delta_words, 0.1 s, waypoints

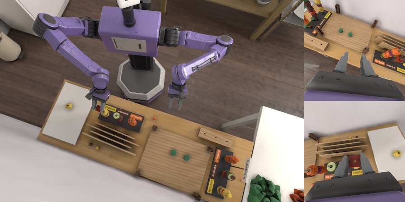R -305 1079 210, -23 75 -63, -94 -1 33, 37. L 121 1054 215, -8 74 -67, -99 0 12, 39. Base. Camera 1303, 0 97 23, 100 0 0

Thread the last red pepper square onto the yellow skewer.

R right 5 down 2 near 2 tipright 1 close 2 L right 0 cw 1 B500500500
